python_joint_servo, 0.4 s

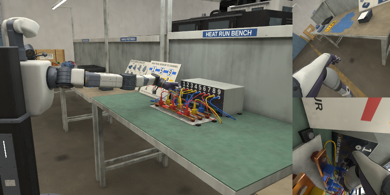R joints 66 74 -67 46 17 -80 19, 350 -890 895, -77 -43 -47, 48 -88 0, 1, tips 17 35 106, 19 57 108, 6 44 67, -10 42 60, -21 40 54. L joints 88 36 -65 105 61 -97 60, 582 128 1003, 0 0 -100, -100 0 0, 96, tips 15 12 123, 21 -106 124, 4 -106 125, -13 -107 122, -28 -104 102. Torso joints 569. Base. Camera -1149 -610 1252, 97 -3 -23, -3 -100 0
right.servo_j([1.148, 1.288, -1.177, 0.796, 0.304, -1.398, 0.340])
right.gripper.move(0.001)
right.move_thumb(0.017, 0.035, 0.106)
right.move_index(0.019, 0.057, 0.108)
right.move_middle(0.006, 0.044, 0.067)
right.move_ring(-0.010, 0.042, 0.060)
right.move_little(-0.021, 0.040, 0.054)
left.servo_j([1.544, 0.629, -1.141, 1.827, 1.056, -1.692, 1.049])
left.gripper.move(0.096)
left.move_thumb(0.015, 0.012, 0.123)
left.move_index(0.021, -0.106, 0.124)
left.move_middle(0.004, -0.106, 0.125)
left.move_ring(-0.013, -0.107, 0.122)
left.move_little(-0.028, -0.104, 0.102)
torso.move(0.569)
base.move(0.000, 0.000, 0.000)

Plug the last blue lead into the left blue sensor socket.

right.servo_j([1.178, 1.273, -1.168, 0.813, 0.283, -1.438, 0.321])
right.gripper.move(0.000)
right.move_thumb(0.018, 0.037, 0.105)
right.move_index(0.019, 0.054, 0.106)
right.move_middle(0.006, 0.044, 0.068)
